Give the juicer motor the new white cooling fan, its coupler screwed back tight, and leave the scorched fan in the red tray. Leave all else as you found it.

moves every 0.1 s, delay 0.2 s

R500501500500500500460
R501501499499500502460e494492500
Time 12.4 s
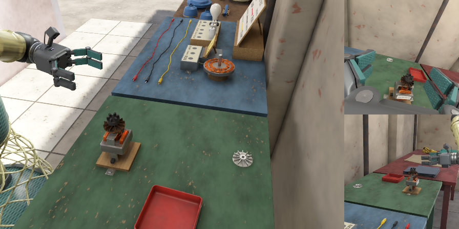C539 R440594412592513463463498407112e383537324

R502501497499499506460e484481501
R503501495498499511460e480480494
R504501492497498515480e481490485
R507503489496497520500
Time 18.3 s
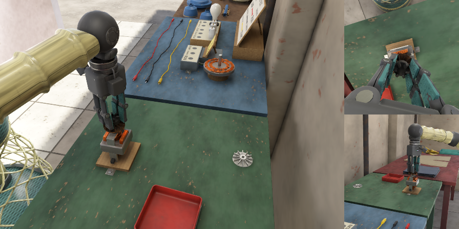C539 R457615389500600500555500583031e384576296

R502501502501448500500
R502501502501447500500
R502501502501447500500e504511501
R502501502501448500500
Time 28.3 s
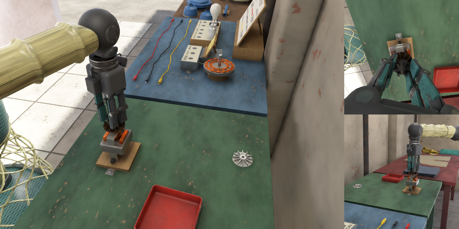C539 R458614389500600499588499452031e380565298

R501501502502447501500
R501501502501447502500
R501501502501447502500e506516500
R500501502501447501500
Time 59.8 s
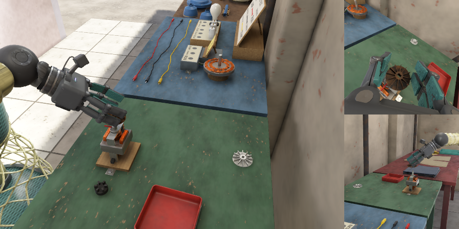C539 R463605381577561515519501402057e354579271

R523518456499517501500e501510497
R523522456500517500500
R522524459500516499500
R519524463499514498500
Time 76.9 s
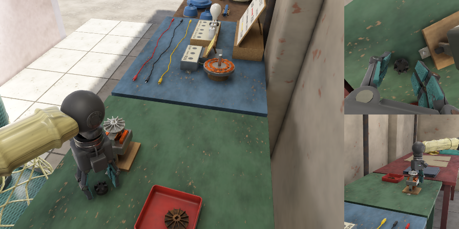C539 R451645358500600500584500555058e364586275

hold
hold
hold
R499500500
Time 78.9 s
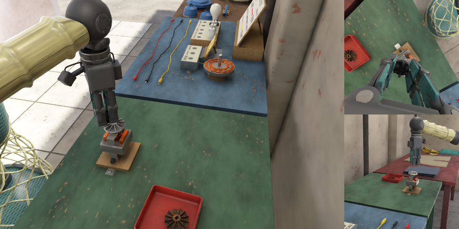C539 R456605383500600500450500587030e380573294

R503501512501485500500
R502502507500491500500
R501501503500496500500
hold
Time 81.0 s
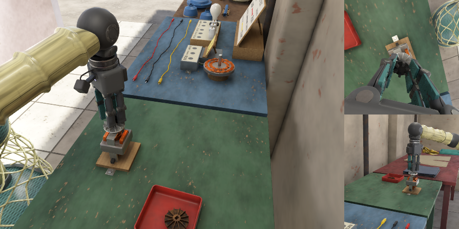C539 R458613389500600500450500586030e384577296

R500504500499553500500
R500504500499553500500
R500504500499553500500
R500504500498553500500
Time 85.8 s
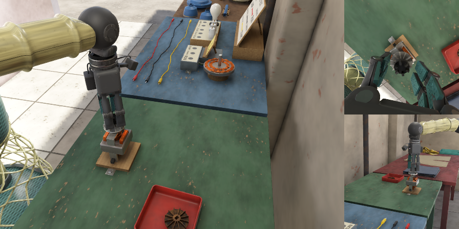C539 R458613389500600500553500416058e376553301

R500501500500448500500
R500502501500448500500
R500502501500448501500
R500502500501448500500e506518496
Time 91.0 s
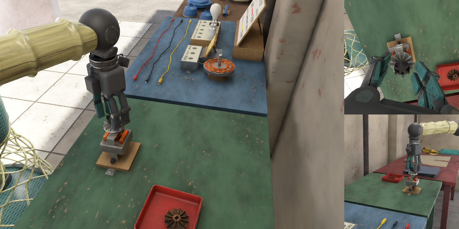C539 R458613389500600500584500445057e378558299

R500501501500448501500
R500501500501448500500e505518496
R499501500501448500500
R500501500500448500500
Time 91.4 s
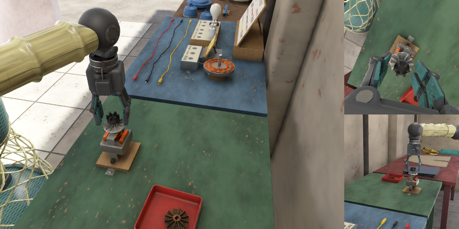C539 R458614389500600500598500522057e380565297

R500501501500452501500
R500502501500461501500
R500501500500481500465
R500501500500515500500e499498500
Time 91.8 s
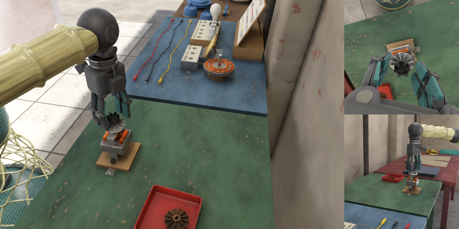C539 R458614389500600500557500582057e382570296

R500501501500541500500
R500501501499551500500
R500501500499553499500e495485502
R500501500499552500500
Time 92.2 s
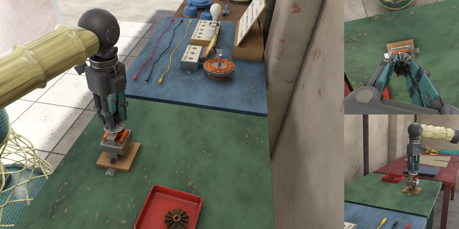C539 R458614389500600500579500562031e381567297

R500501500499552500500
R500501500499553500500
R500501500499553500500
R500501500499552500500e495483505
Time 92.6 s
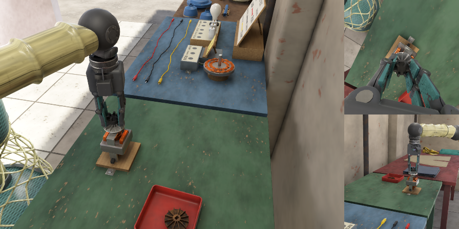C539 R458614389500600500599500487031e379560298

R500501500499552500500
R500501500499552500500
R499501500499552500500
R499501500498552500500e494481509
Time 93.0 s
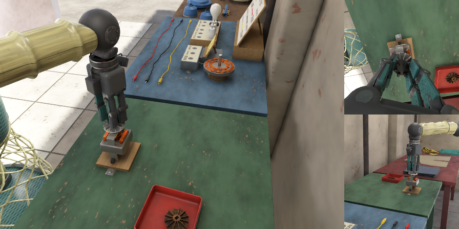C539 R458614389500600501560501420031e376552301

R499501500498552500500
R499501500499553500500
R499501501498554500500
R499501501498555500500
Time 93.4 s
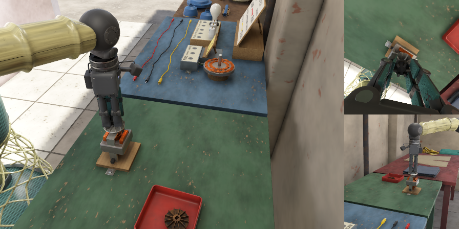C539 R458614389500600501485501401031e373544304

R499501501498555500500e494477515
R499501501498555501500
R500501501499555501500
R500501501499554501500
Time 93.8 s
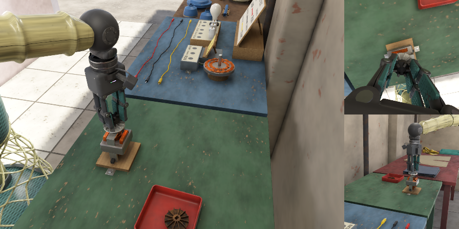C539 R458614389501600501416501445031e370534310

R500501501498554501500
R500501501498540501500
R500501501499518500500
hold
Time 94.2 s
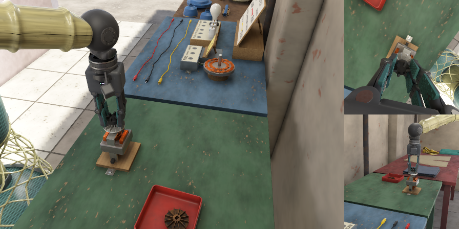C539 R458614389500600500402500522031e366524318

hold
R500501501500485500527
R500501501500468501500
R500501501501456501500
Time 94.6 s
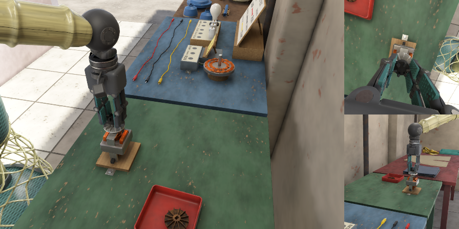C539 R458614389501600500404501528031e366524318

R500502500501449500500
R500502499501446500500
R500501500500445500500e509526482
R500501501500445500500
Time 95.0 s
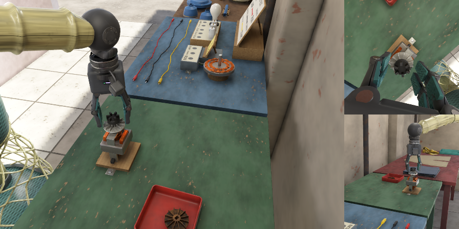C539 R458614389500600500408500460058e370534310

R500501500501446501500
R500501500501447501500
R500502500500447500500
R500501501500448500500
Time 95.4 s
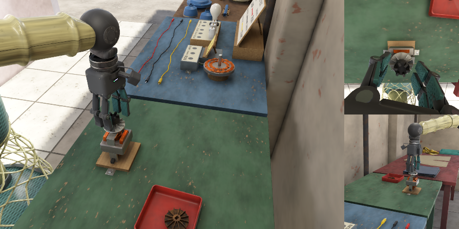C539 R458614389500600500468500405058e374544304

R499501501501448500500
R500501500501448500500e506521491
R500502500500448501500
R500502500500448501500
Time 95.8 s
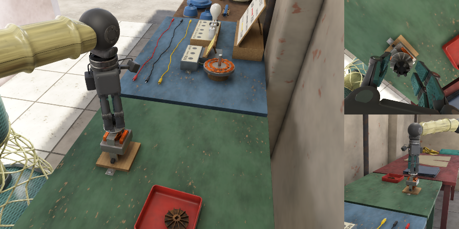C539 R458614389500600500546500411058e376553300

R500501501500448500500
R500500500501448500500
R500501500501448501500e506519496
R500502500500448501500
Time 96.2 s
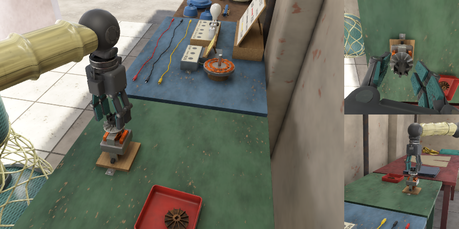C539 R458614389500600500596500470058e379560298

R499502500500448500500
R500500501500448500500
R500501501500448500500
R500502501500451501500e505515498
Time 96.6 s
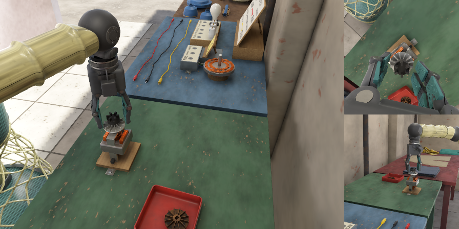C539 R458614389500600500588500547058e381567297

R500501500500458501500
R500501500500474500464
R500501501500503500500
R499501500500528500500
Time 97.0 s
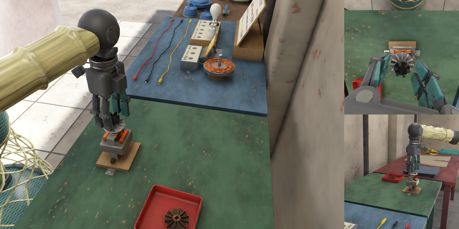C539 R458614389500600500539500592058e383573296

R500501500500543500500
R499501500500550500500e496488501
R499501500499552499500
R499501500499553500500
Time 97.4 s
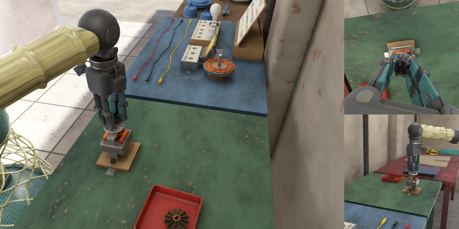C539 R458614389500600500575500566030e381568297

R500501500499553500500
R499501500499552500500e495484504
R499501500499552500500
R499501500499552500500
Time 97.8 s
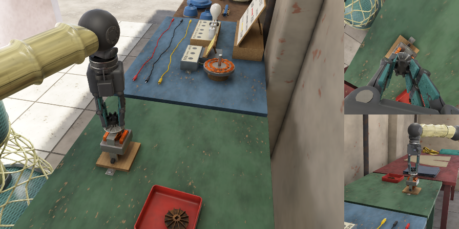C539 R458614389500600500600500492030e379561298

R499501500499552500500e495482506
R499501500499552500500
R499501500498553500500
R499501500498553500500
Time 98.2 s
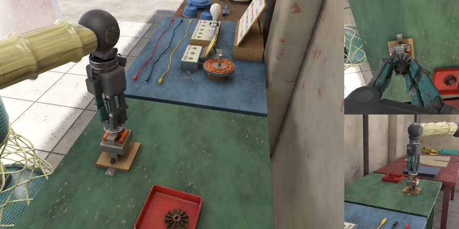C539 R458614389500600501565501424030e376554300

R499501500499552500500e494481509
R499501500498552500500
R499501500498553500500
R499502500498554500500
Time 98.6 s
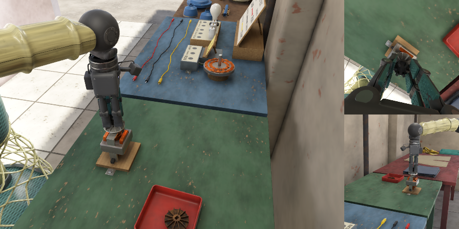C539 R458614389500600501490501400030e373546303

R499502500498555501500e494477514
R499502500498555501500
R499502500498554501500
R500502500498554501500
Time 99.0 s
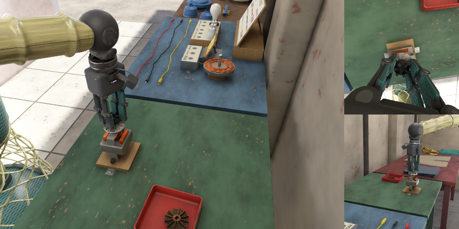C539 R458614389501600501420501440030e370536308

R500502500499549501500
R500502500499541501500
R500501500499527501500
R500501500499512501500
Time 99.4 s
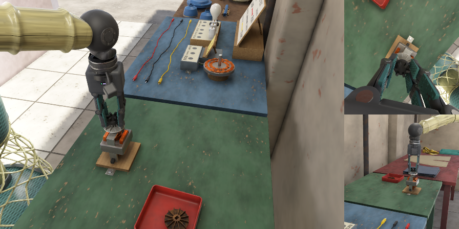C539 R458614389501600501401501512030e367526316

hold
hold
R500501500500485501528e504509492
R500501500500469501500
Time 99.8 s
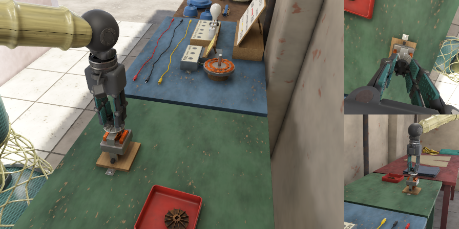C539 R458614389501600500404501529030e366524318

R500502499500457501500
R499501501500449500500
R500501501500446500500
R500501500500445500500
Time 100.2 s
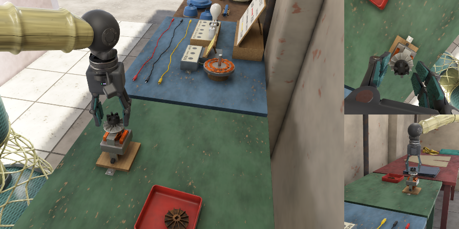C539 R458614389500600500402500479058e369532311

R500501500500445501500e508526484
R500501500501445501500
R500502500501447501500
R500502501501448500500
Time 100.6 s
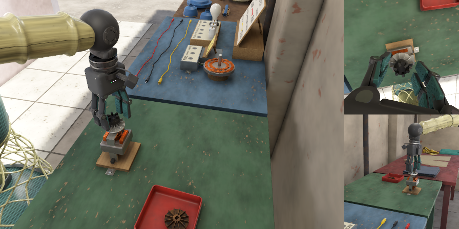C539 R458614389500600500450500413058e373543305

R500501501500448500500
R500501500500448500500
R500501500500448500500
R500501500501448500500
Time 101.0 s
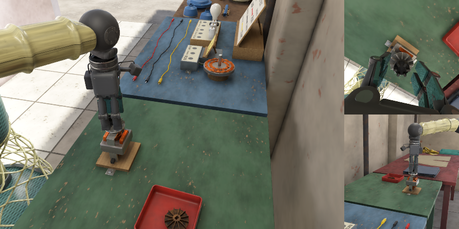C539 R458614389500600500528500404058e376552301

R500501501501448501500e507520494
R500501500500448501500
R500501500500448500500
R499501500500448500500
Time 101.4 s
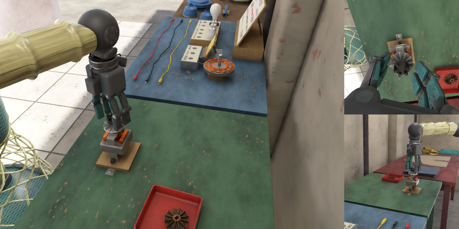C539 R458614389500600500588500453058e379560298

R500501501500448501500e506517497
R500502501500448501500
R500502501501448501500
R499500500501448500500
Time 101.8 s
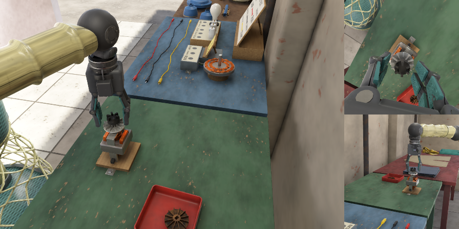C539 R458614389500600500595500530058e381567297

R500501500500450500500
R500501500500457500500e505512500
R500501501500474500464
R500501500500504500500
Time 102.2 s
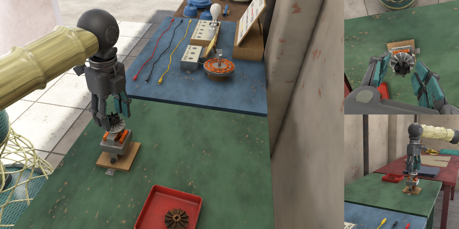C539 R458614389500600500548500588058e382573296

R500501501500529500500
R500501501499544500500
R500501500499550500500e496486503
R500501500499552500500
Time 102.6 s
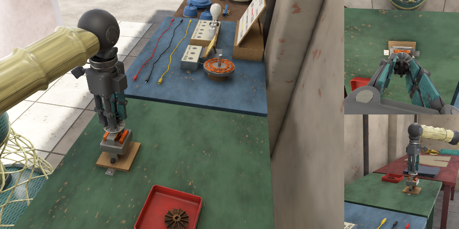C539 R458614389500600500561500580031e382570296

R500501500499552500500
R500501500499552500500
R500501500499553500500e495484503
R499501500499553500500
